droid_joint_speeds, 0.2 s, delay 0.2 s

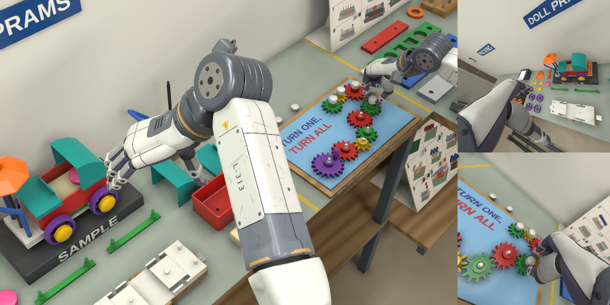R joints -46 24 61 116 46 -63 8, 202 -623 55, 0 0 -100, 76 -65 0, 7, tips 15 32 124, 16 62 125, 7 45 63, -10 43 56, -22 42 51. L joints 99 13 -70 80 61 -97 60, 625 -2 420, 0 0 -100, -100 0 0, 96, tips 15 12 123, 21 -106 124, 4 -106 125, -13 -107 122, -28 -104 102. Torso joints 724. Base. Camera 484 548 1074, 5 -68 -73, -100 -9 1

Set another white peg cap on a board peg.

[0.01, -0.01, -0.01, -0.01, -0.01, 0.01, 0.00, 1.00, 0.000, 0.000, 0.000, 0.000, 0.000, 0.000, 0.000, 0.000, 0.000, 0.000, 0.000, 0.000, 0.000, 0.000, 0.000, 0.00, 0.00, 0.00, 0.00, 0.00, 0.00, 0.00, 0.00, 0.000, 0.000, 0.000, 0.000, 0.000, 0.000, 0.000, 0.000, 0.000, 0.000, 0.000, 0.000, 0.000, 0.000, 0.000, 0.000, 0.000, 0.000, 0.00]
